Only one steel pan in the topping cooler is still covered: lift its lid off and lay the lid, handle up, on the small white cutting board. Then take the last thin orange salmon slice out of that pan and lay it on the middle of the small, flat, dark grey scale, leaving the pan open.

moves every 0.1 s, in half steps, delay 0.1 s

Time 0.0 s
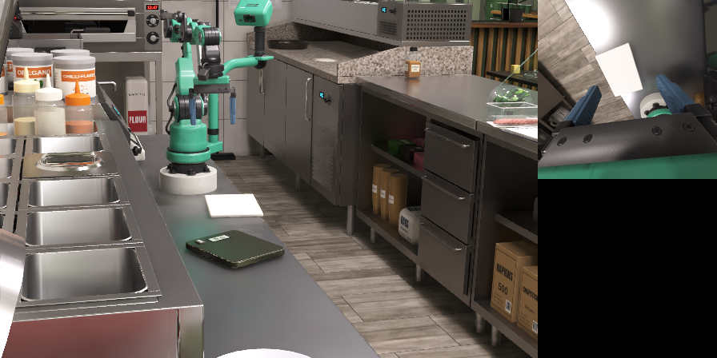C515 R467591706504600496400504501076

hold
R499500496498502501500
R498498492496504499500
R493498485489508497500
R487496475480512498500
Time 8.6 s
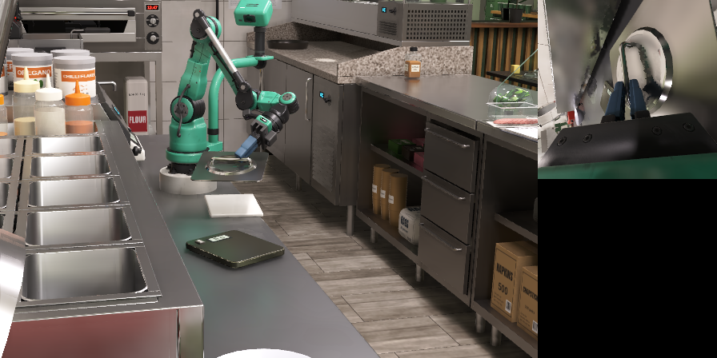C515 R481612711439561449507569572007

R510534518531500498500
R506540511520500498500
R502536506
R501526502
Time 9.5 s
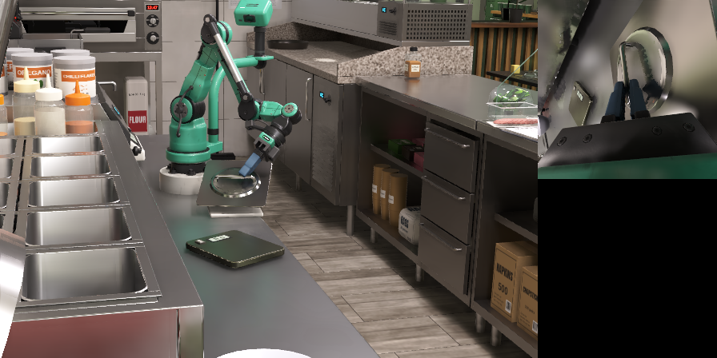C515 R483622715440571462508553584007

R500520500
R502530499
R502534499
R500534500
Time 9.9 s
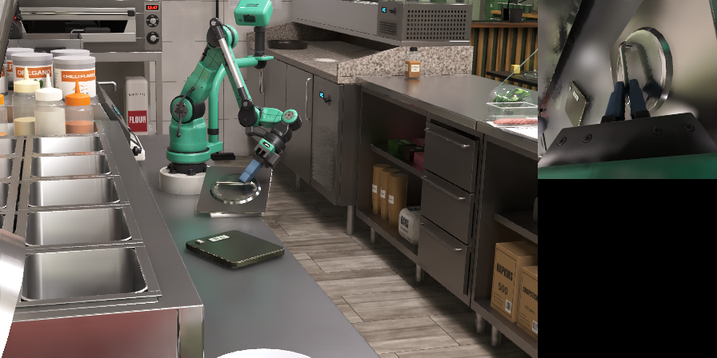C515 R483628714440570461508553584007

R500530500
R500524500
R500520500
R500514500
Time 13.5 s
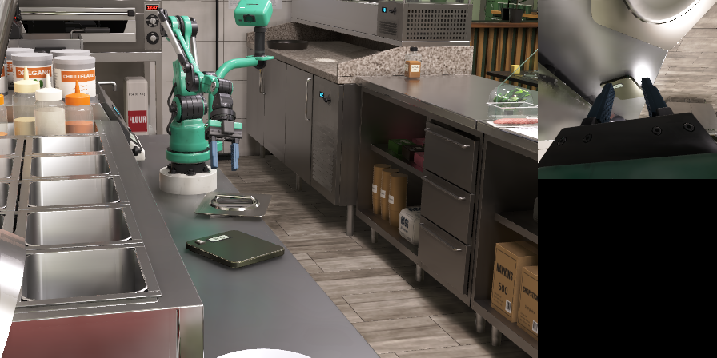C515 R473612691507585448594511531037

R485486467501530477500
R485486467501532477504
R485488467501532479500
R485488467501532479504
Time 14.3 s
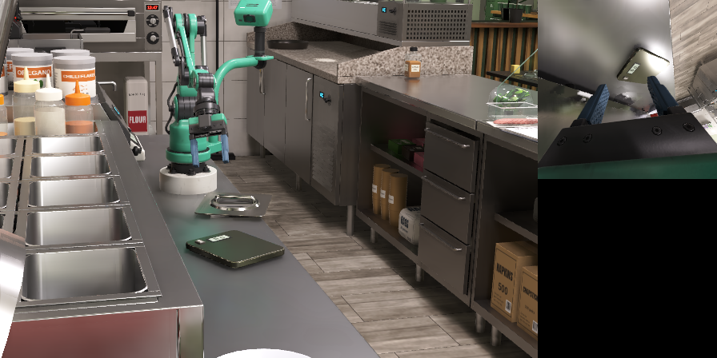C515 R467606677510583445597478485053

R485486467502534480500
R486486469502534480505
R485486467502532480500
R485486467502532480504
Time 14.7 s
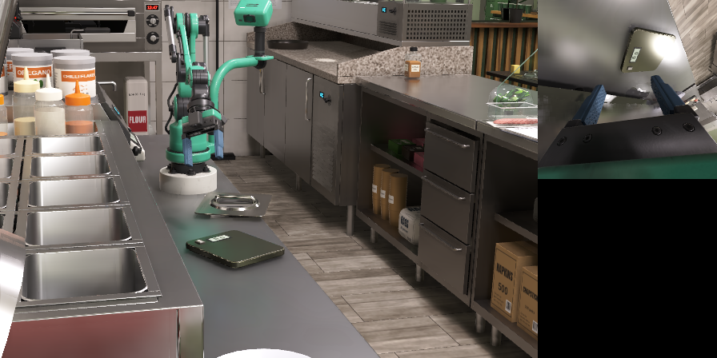C515 R463603670509583444586465462062

R485486467502534480500
R488488468502534480504
R486488469502532480500
R485486467502532480504
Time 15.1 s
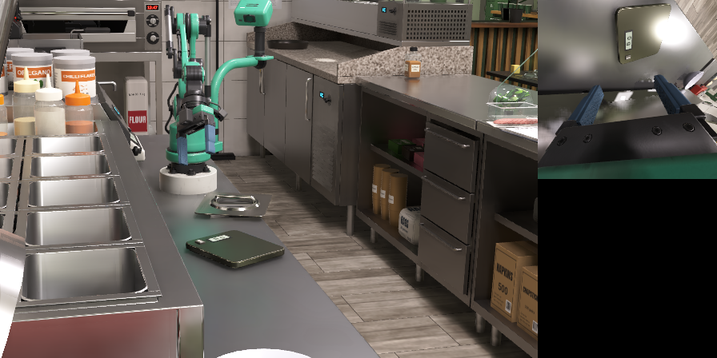C515 R460601663507582444568455442070

R485486467501534479500
R485486467499534479500
R486486469500534481500
R487486466500534481500
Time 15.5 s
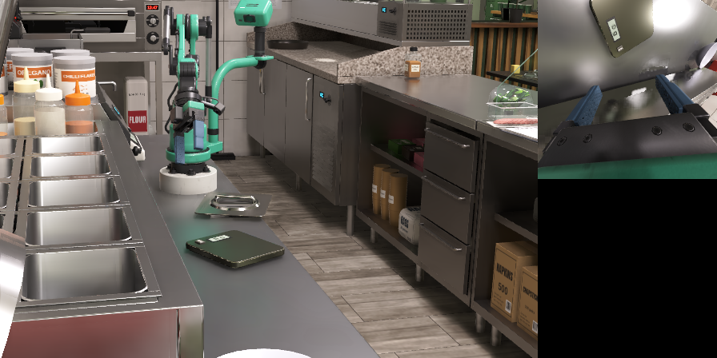C515 R457597656506582443544447428074

R487486466500532481500
R485486467501532479500
R485486467501532479500
R486488469499532479500
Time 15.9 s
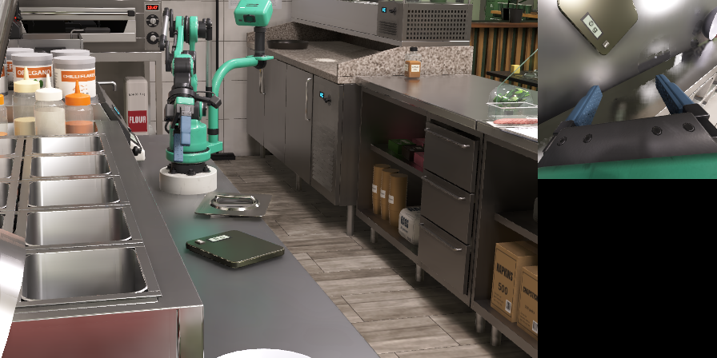C515 R454595649504582443517443420074

R485488467499534479500
R485486467499534479500
R485486467498532480500
R485486467498532480500
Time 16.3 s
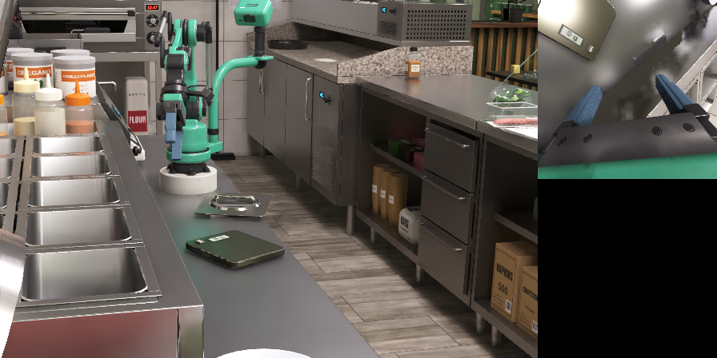C515 R451592642502581442489442419074

R485488467499532477500
R486488469499532477500
R486488469497532478500
R485488467497532478500
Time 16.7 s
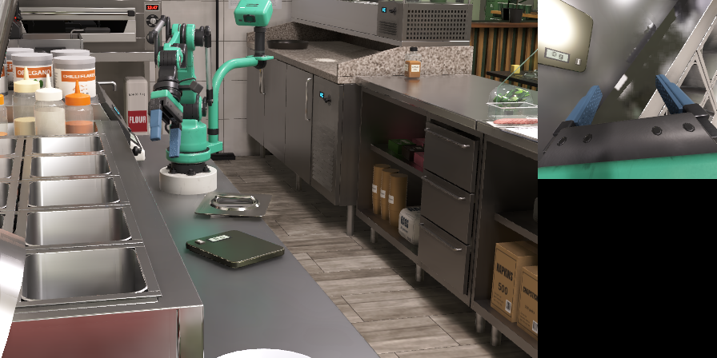C515 R448589635501580440461445426074

R485490467497530478500
R485490467494530477500
R483492468494530477500
R483492468494530475500
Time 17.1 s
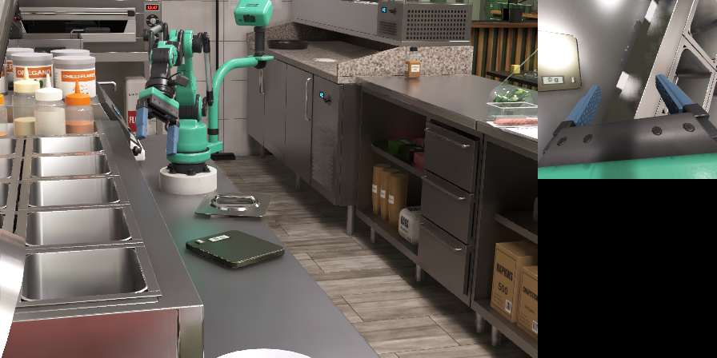C515 R445587628501578438437452439074

R483492468494530475500
R484494470494528475500
R484496470493526473500
R484498470493526471500
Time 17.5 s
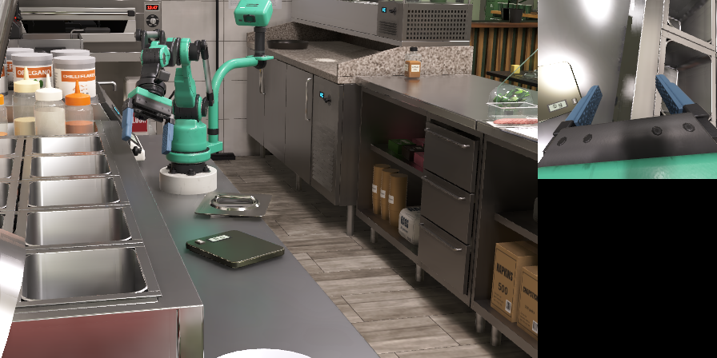C515 R441586622502576435420462454074

R484500470493526471500
R482500472493524471500
R482502472493522471500
R483504474493520471500
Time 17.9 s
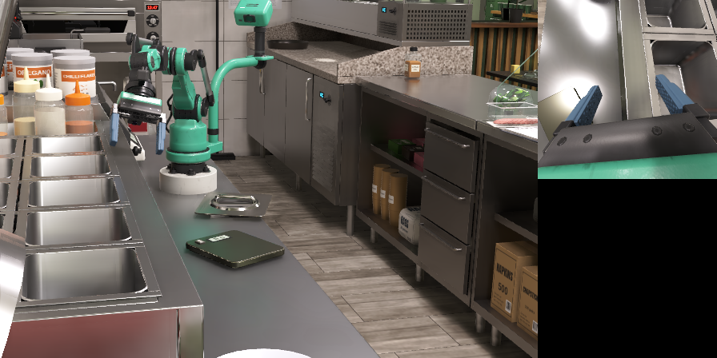C515 R437586615505571430405481474074

R484504478494516475500
R488504483495512478500
R490504489497508484500
R494502494497506490500
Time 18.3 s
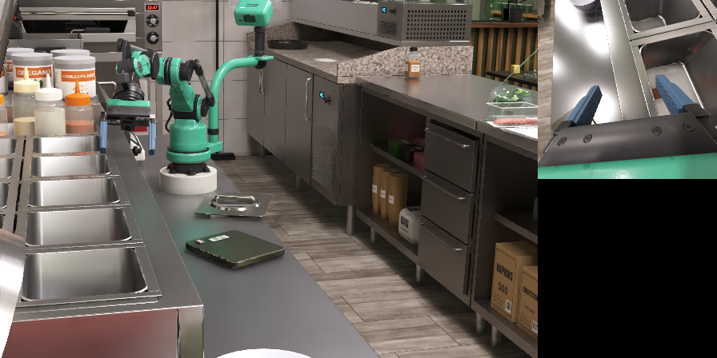C515 R434587611510566426401498485074

hold
hold
hold
R501508497
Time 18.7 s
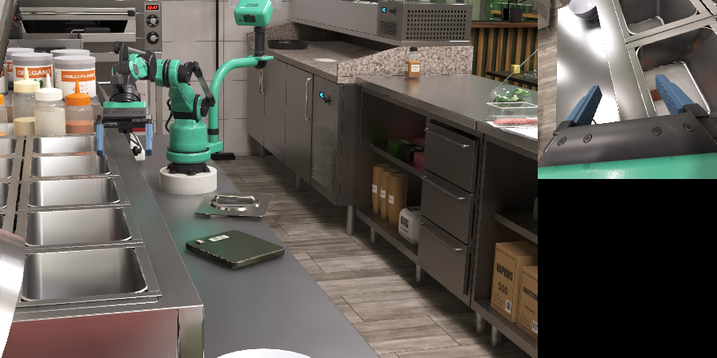C515 R434587611510565425401500487074

R501516497
R501524496
R501530496500498500500
R503530495
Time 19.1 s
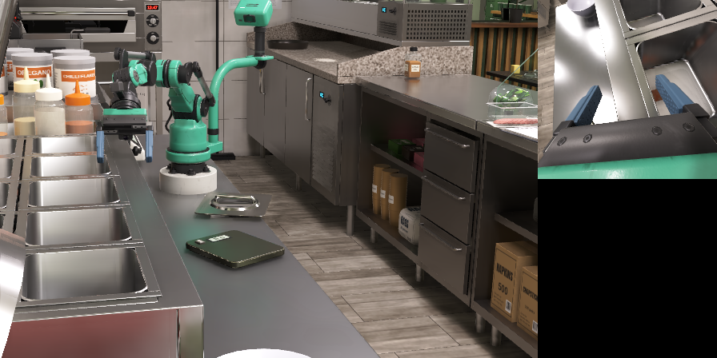C515 R434591610510565425401500487074

R501524497
R501516497
R502508499500500500497
R503504501500498500500
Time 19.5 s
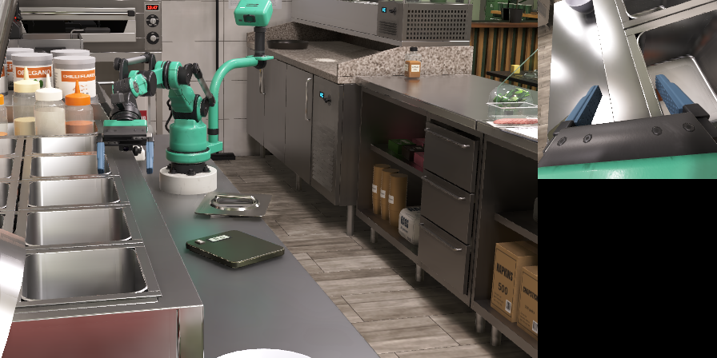C515 R434595609510565425401500486074

R505502503500494500500
R505500503500494500500
R505500503500494500500
R505500503500496500497
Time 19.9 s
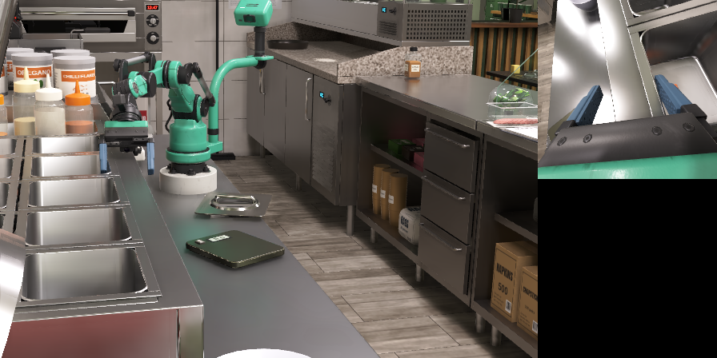C515 R435595610513565425402500482071

hold
R502500499502500499497
R500500500
R500500500500500500497
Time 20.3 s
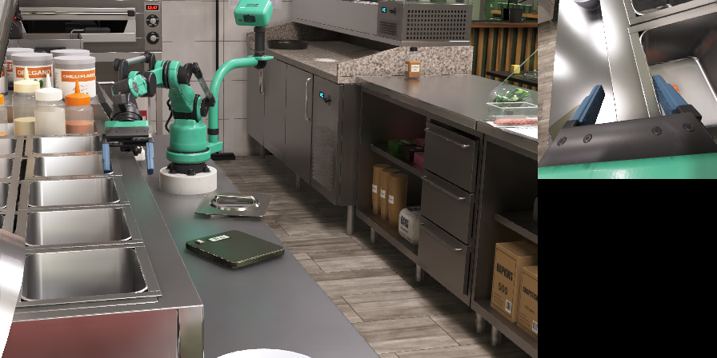C515 R436595610514566426402500482066

hold
R502500499500500500497
hold
R503500501500500500497
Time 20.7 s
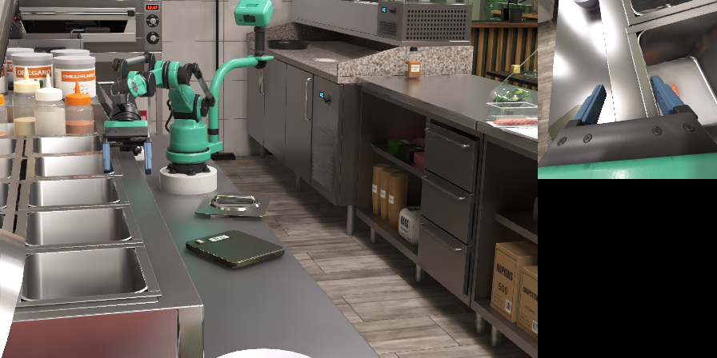C515 R435595610514566426402500482061

hold
R504500501
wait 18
R507500502500500500496
R509500503500498500500
R512500504499496498500
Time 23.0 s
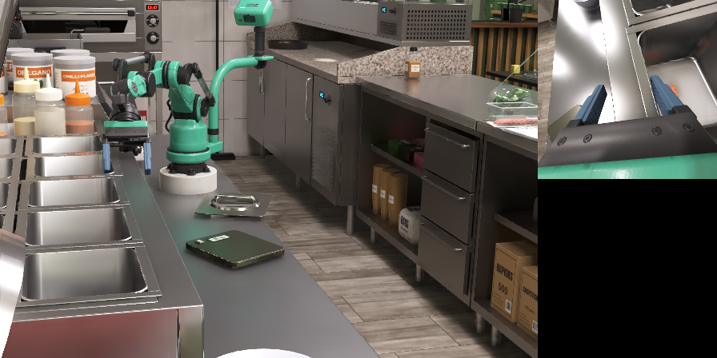C515 R435595610514566426402499480059

R515500506501496497500
R512498504
R512496504
R511492503
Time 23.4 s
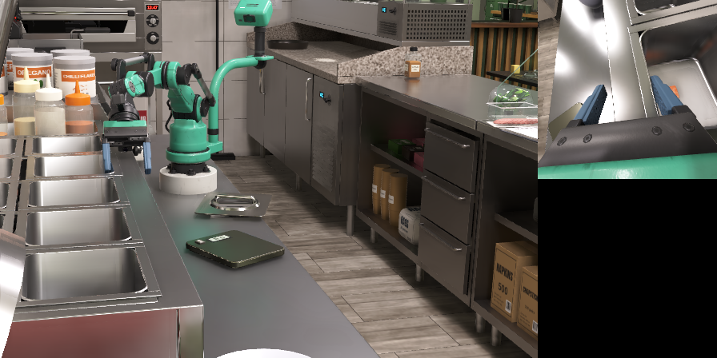C515 R435595610517566426402500478060

R511488503
R512486504
R512486504
R511486503
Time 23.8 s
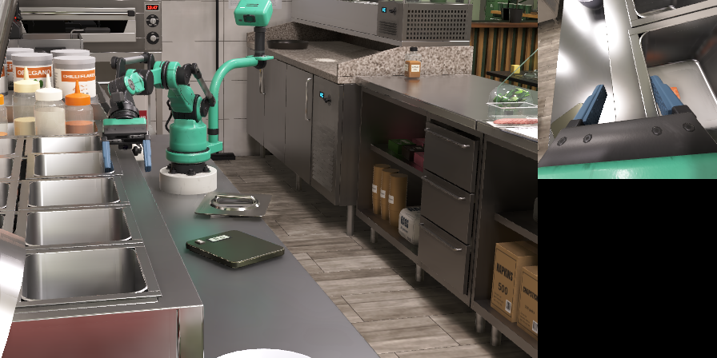C515 R435594610517566426402501478060

hold
R511492503
hold
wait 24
R512494504499498504500
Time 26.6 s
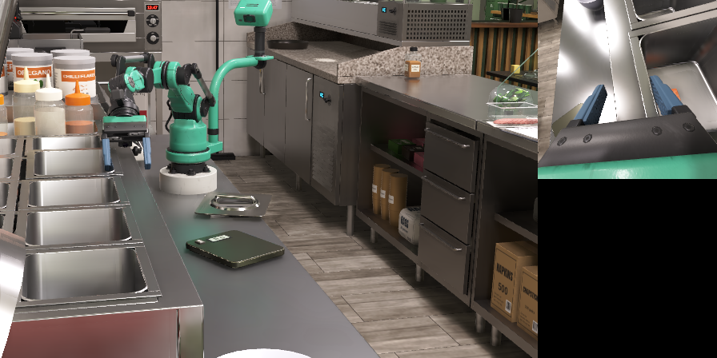C515 R435593610517566426402501479059

R511492507497496505500
R511492507496496506500
R510490505496496506500
R512488504497496503506
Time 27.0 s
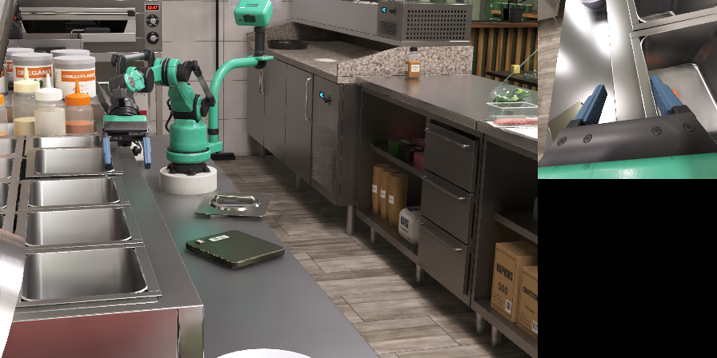C515 R435592611516564425403496476059

R512484504496498501500
R511482503494498500500
R513482502
R513482502497498499506
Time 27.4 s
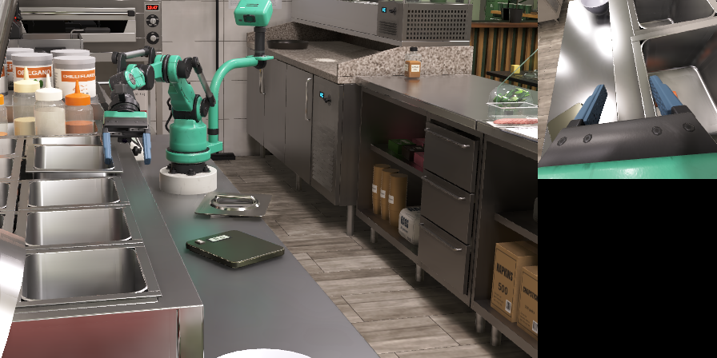C515 R435590611516562423403495475059

R513482502498498501500
R513484502498498501506
R513488502
R513492502499496498506
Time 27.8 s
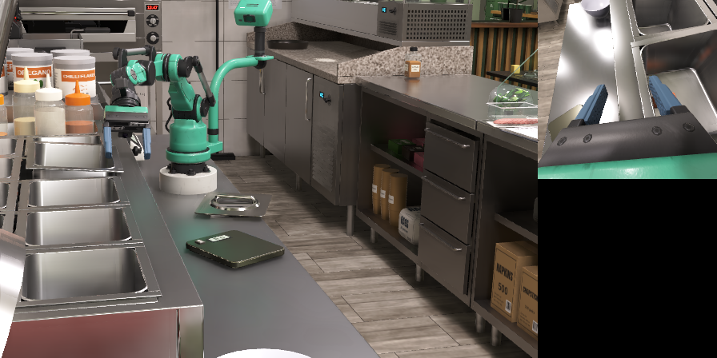C515 R435588611515562423403494476057

hold
R511496503501498497506
hold
R513496502501498497506
hold
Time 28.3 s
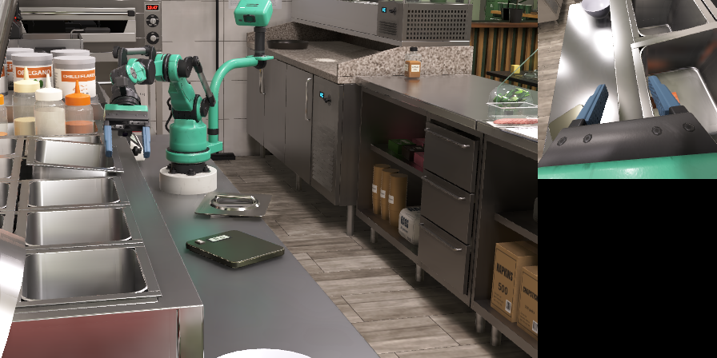C515 R435587611515562423403494476055

R513498502499496498506
R513498502
R513500502501496496506
R503500501499500498506
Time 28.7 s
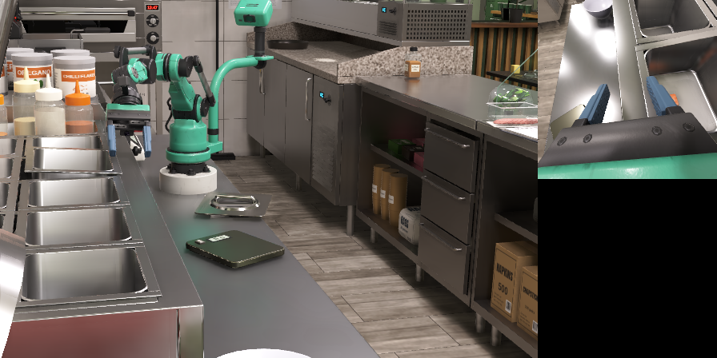C515 R437587611517561423403494475051

R498500501500500500506
R500500500500500500506
R500500500500500500506
R500500500500500500506
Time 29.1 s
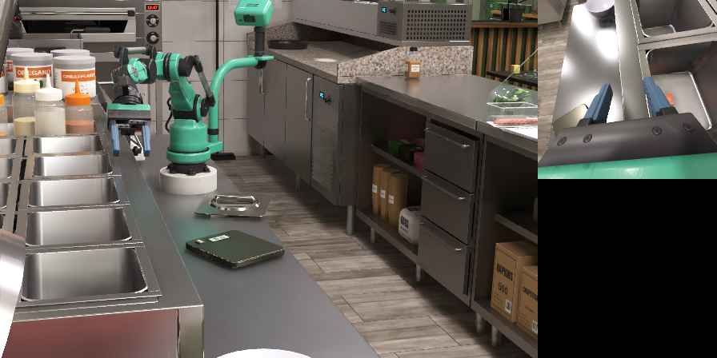C515 R437587611517561423403495474042

R498500501500500500506
R500500500500500500506
R500500500500500500506
R500500500500500500506
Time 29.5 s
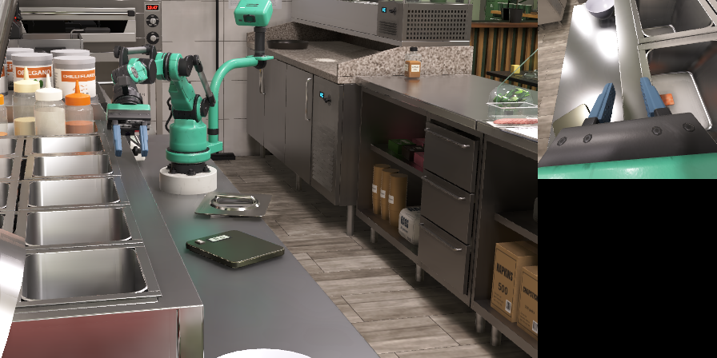C515 R437587611517561423404495474034

R500500500500500500506
R500500500500500500506
R500500500500500500506
R500500500500500500506
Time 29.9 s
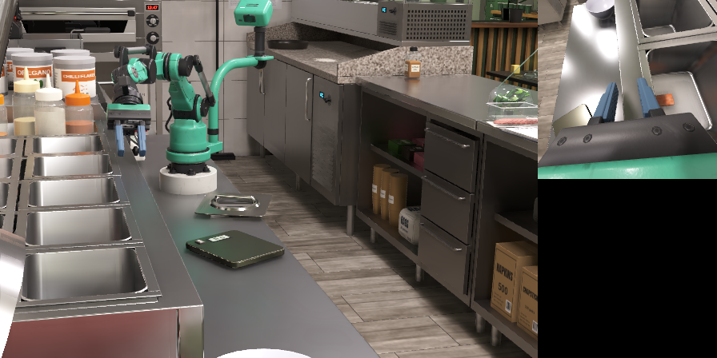C515 R437587611517561423404495474026

R500500500500500500506
R500500500500500500506
R500500500500500500506
R500500500500500500506
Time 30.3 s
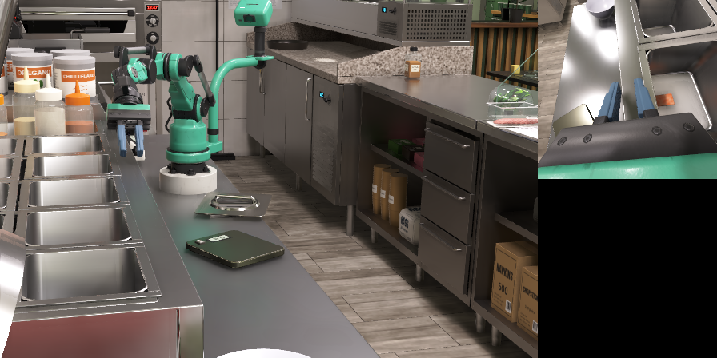C515 R437587611517561423404495474019

R500500500500500500506
R500500500500500500506
R500500500500500500506
R500500500500500500506
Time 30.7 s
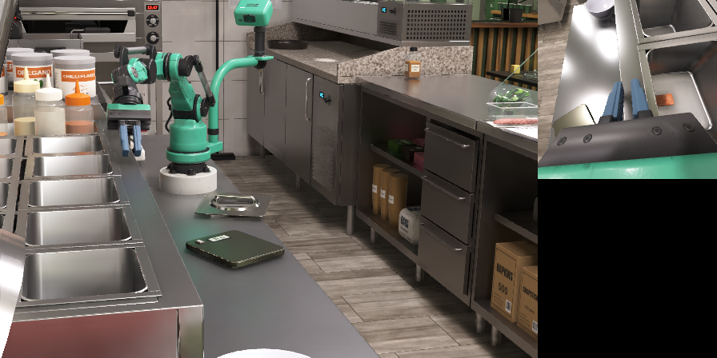C515 R437587611517561423404495474010

R500500500500500500506
R500500500500500500506
R500500500500500500506
R500500500500500500540
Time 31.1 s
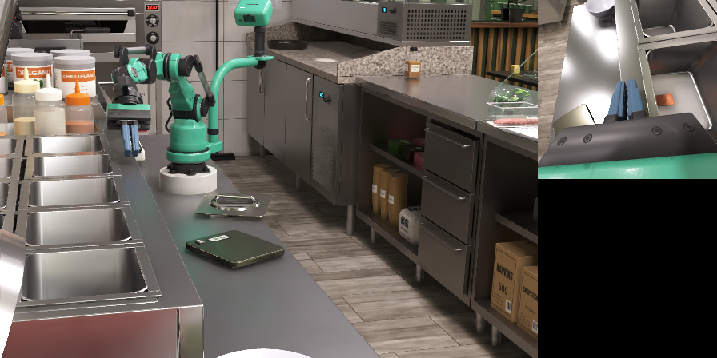C515 R437587611517561423404495474002

R499500498501504497540
R499500496503506495540
R497498497505510490540
R496498495506512485540
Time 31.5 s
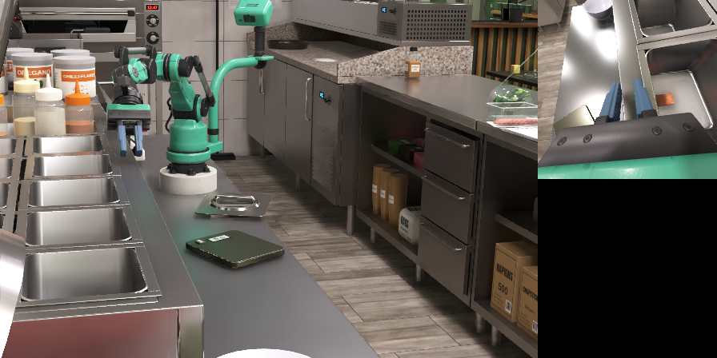C515 R437587611517562423403498477038

R496498493506516485533
R496498493506516485500
R496498495504512488500
R499500496503508491500
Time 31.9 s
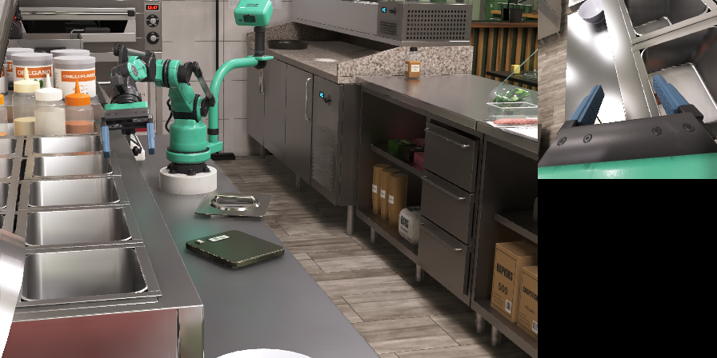C515 R436586610515563424401509488076

R501510496
R503522495499498498500
R503532495
R501536497500498500500
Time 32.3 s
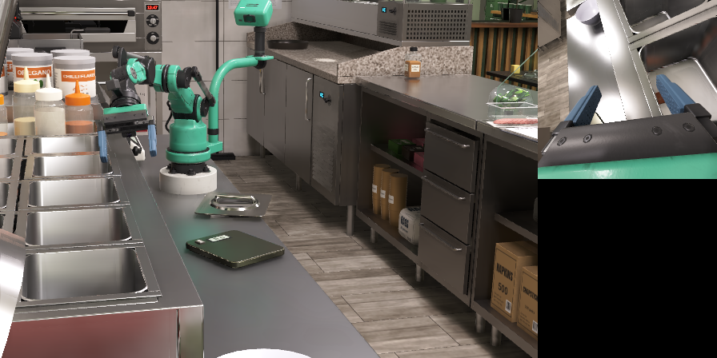C515 R436589609516563424401512489076

R501530497
R500520500
R503510501
R505504503500496500500
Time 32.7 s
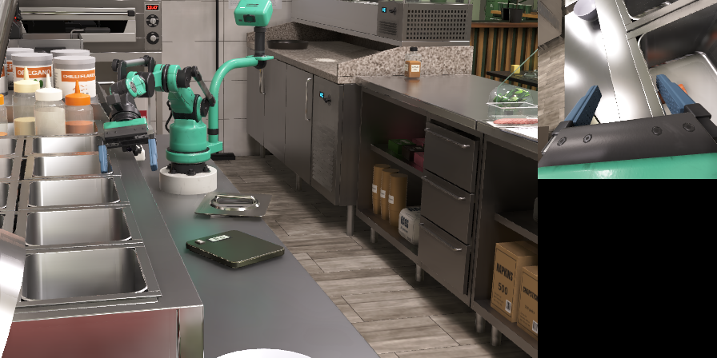C515 R436595608517563424401512489076

R509500503500494500500
R508500504500494500500
R505500503
hold
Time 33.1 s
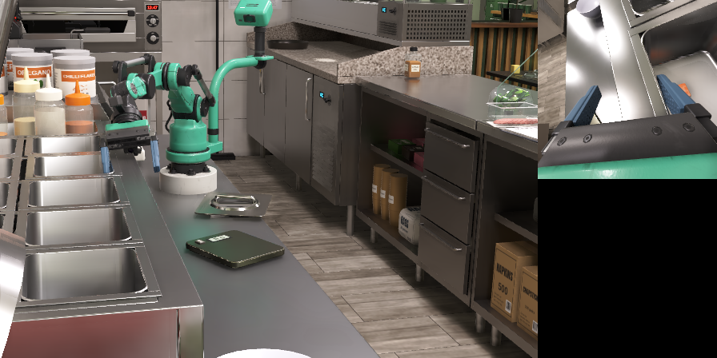C515 R437595609519563425402512485076

hold
R504500501502500499497
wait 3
R504496501
R504494501
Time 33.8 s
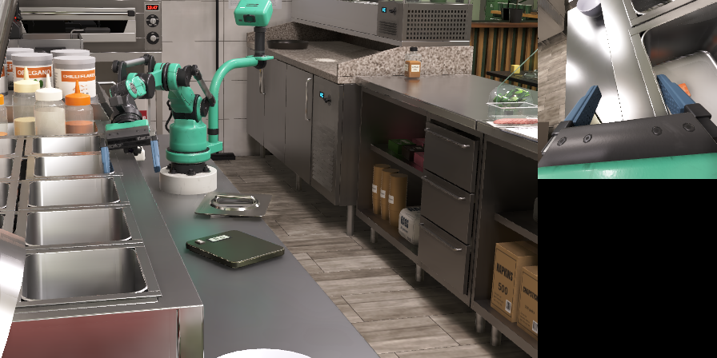C515 R437595609519564425402512485076

R505488503
R507482502
R506478500
R506478500
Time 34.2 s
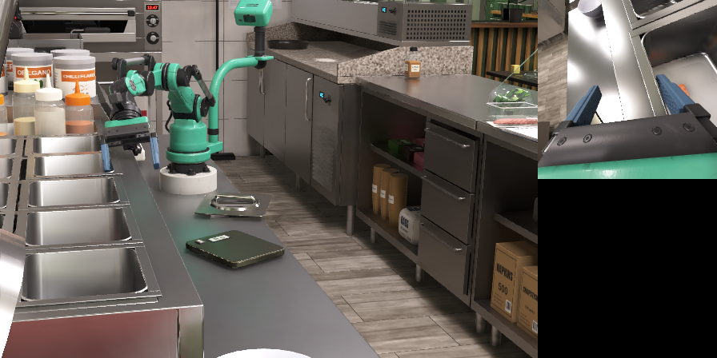C515 R437593609520564426402512485075

R507480502
R507482502
R507486502
R506490500
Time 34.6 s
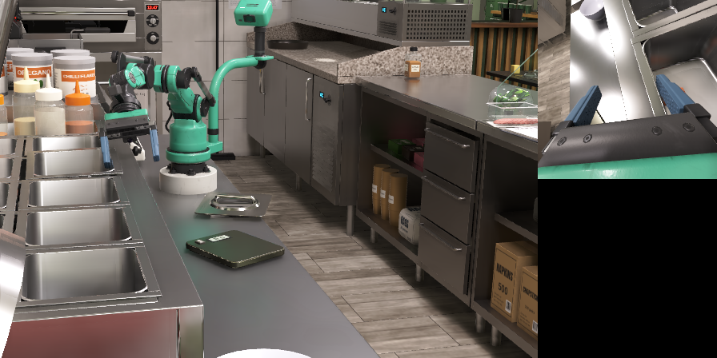C515 R437590609520564426402512485075

hold
R507496502
R507498502
hold
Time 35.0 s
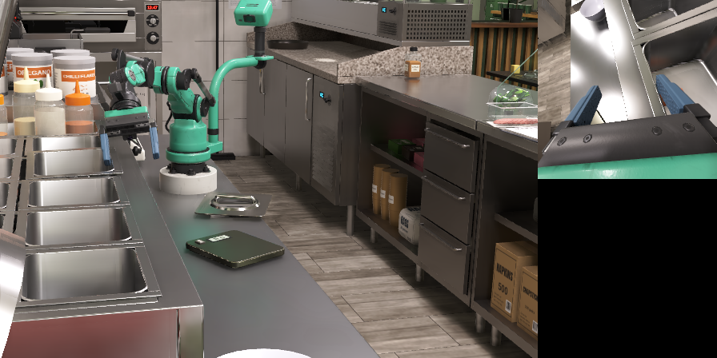C515 R437589609519564425402512485075

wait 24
R509498501500500500496
R511498503
hold
hold
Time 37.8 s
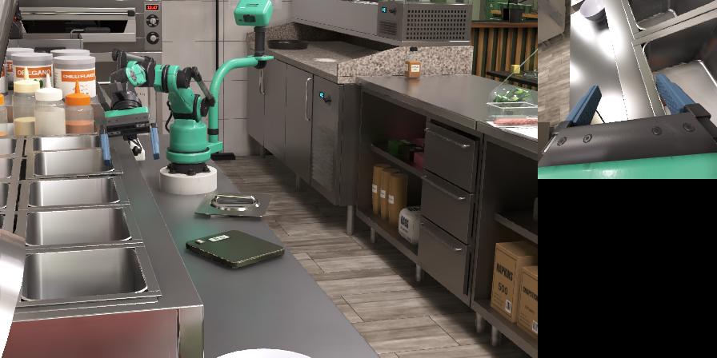C515 R437589609519563425402511485074

R511496503
R511494503
R511490503501500497496
R511488503
R511490503
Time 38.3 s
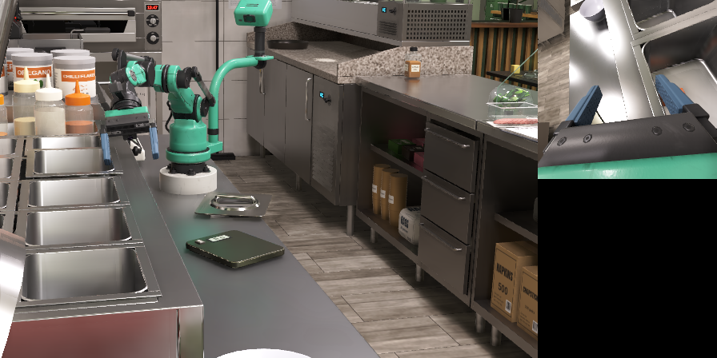C515 R437589609518564425402511485074

R511492503
R513492502499498498506
hold
hold
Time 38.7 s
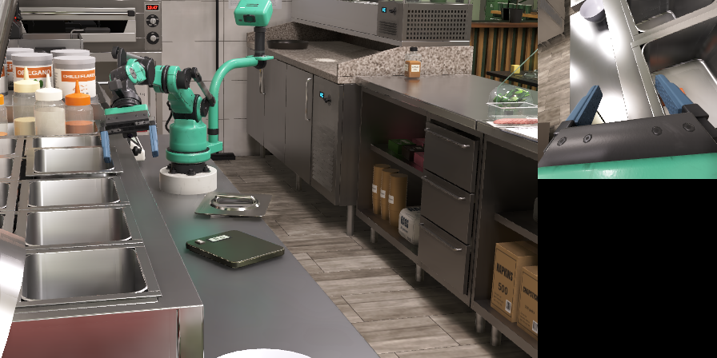C515 R437588609519563425402511485073

R513496502501500497506
hold
R513496502501498497506
hold
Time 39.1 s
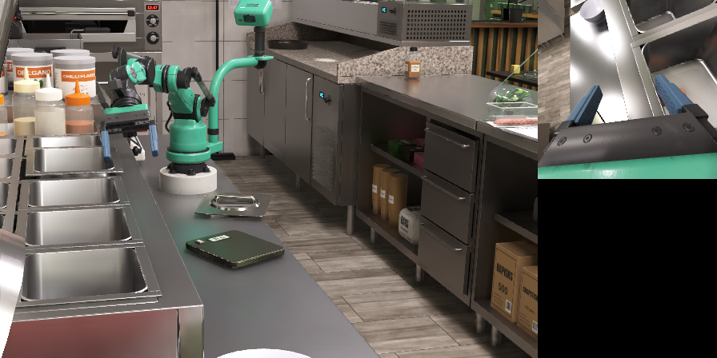C515 R437588609518564425402511486072

R513496502501498497506
hold
R513496502499498498506
hold
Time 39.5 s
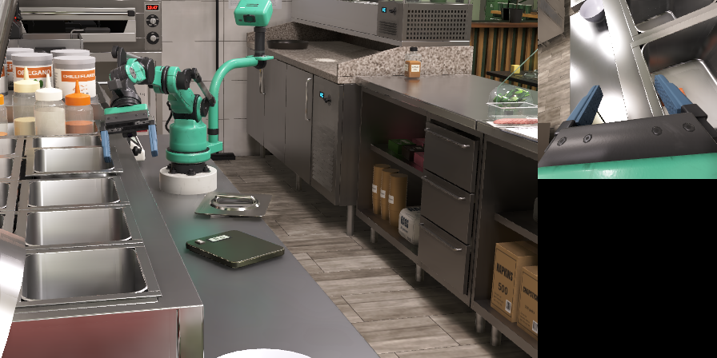C515 R437588609518564425402511486071

R513496502501498497506
hold
R515496501501498497506
hold
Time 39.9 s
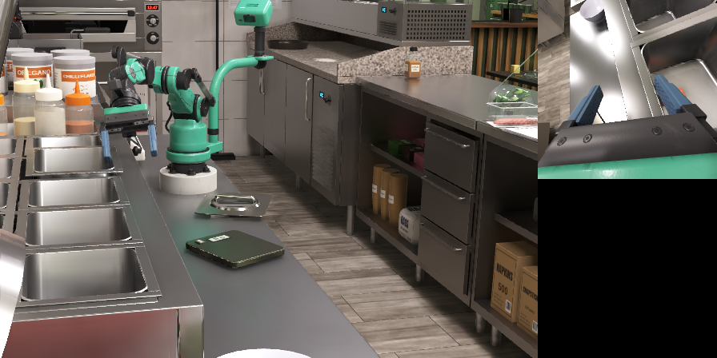C515 R437588609518564425402511486071

hold
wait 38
R513498502499498498508
R511498503
R509498501
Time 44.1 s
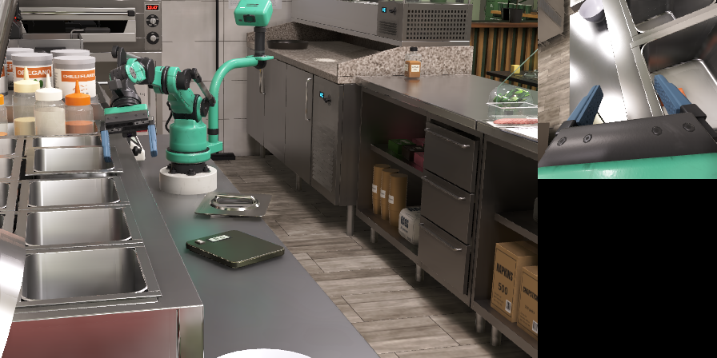C515 R437588609518564425402511486070

hold
R506498500501500497500
R504500501
R504500499
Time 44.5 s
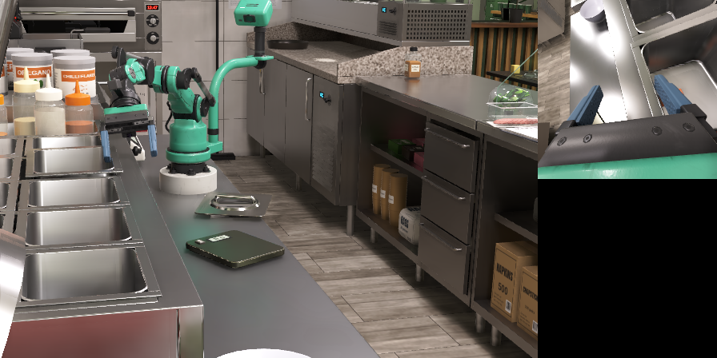C515 R437588609518564425402511486071

R502500499500502500500
R502500499
R500500500499502503508
R498500501
